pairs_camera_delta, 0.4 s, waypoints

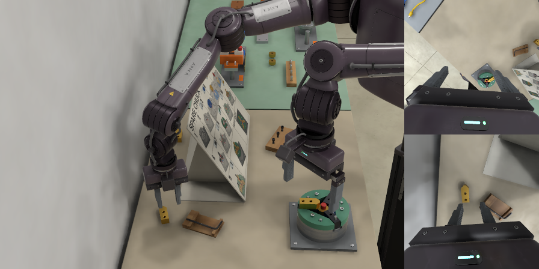R -90 181 1561, 6 80 60, 97 -19 16, 40. L 216 110 1144, 6 79 61, -63 -45 64, 110. Base. Camera 1161, -5 -79 -61

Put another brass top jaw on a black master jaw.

R: position x=-16 y=+9 z=+16 rotation rx=+0.3 ry=+2.5 rz=+2.3 | L: position x=+0 y=+0 z=+0 | base forward=+0 left=+0 turn_left=+0.0
